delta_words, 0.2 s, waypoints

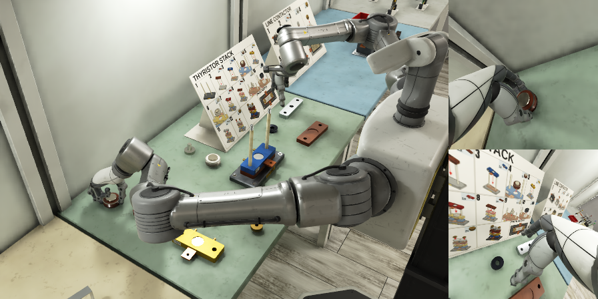R 196 832 1384, 0 100 0, -8 0 100, 98, tips 9 -7 134, 25 104 137, 7 109 135, -11 43 71. L -353 965 980, 0 100 0, 99 0 -14, 45, tips 13 -20 134, 26 -81 135, 6 -81 135, -11 -44 64. Base. Camera 987, 0 62 79, 100 0 0

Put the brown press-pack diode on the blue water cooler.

R right 0 open 1t500499500i500505498m500500500 L up 6 close 15t504455483i497525493m500523491r500499497
